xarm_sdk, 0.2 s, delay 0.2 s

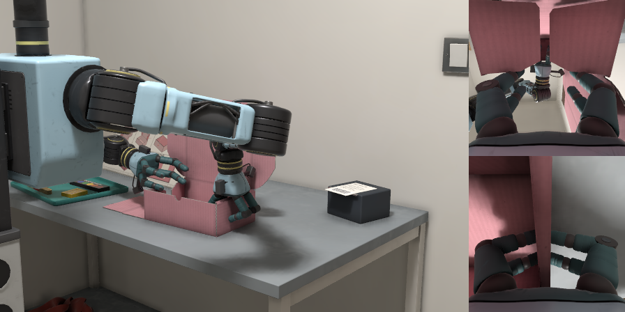R 487 -119 14, 8 -1 -100, 10 -99 2, 3, tips 19 -12 106, 19 8 103, -19 8 103, -19 -12 106. L 476 92 97, 8 -97 -21, 100 8 1, 67, tips 18 42 132, 19 -41 131, -19 -43 131, -19 43 131. Base. Camera -595 -1122 485, 72 67 -20, 68 -73 0
right.set_servo_cartesian([487.1, -119.3, 14.1, 178.8, -4.4, 6.1])
right.set_gripper_position(26)
right.move_thumb(18.6, -11.9, 106.2)
right.move_index(18.6, 7.7, 102.9)
right.move_middle(-18.6, 8.2, 103.5)
right.move_ring(-18.6, -12.1, 106.5)
left.set_servo_cartesian([476.3, 92.4, 97.4, 178.4, 77.6, 93.2])
left.set_gripper_position(507)
left.move_thumb(18.2, 41.7, 131.7)
left.move_index(18.6, -41.1, 131.2)
left.move_middle(-18.6, -43.4, 131.4)
left.move_ring(-18.6, 43.0, 131.3)
base.move(0.0, 0.0, 0.0)

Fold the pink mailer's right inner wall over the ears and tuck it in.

right.set_servo_cartesian([486.8, -119.3, -3.2, 177.0, -4.1, 6.2])
right.set_gripper_position(34)
right.move_thumb(18.6, -11.2, 107.7)
right.move_index(18.6, 8.8, 105.5)
right.move_middle(-18.6, 10.1, 103.9)
right.move_ring(-18.6, -13.4, 107.2)
left.set_servo_cartesian([477.1, 92.8, 90.9, 180.1, 77.8, 94.9])
left.set_gripper_position(535)
left.move_thumb(19.0, 43.5, 131.6)
left.move_index(18.6, -43.2, 131.2)
left.move_middle(-18.6, -43.8, 131.3)
left.move_ring(-18.6, 42.9, 131.3)
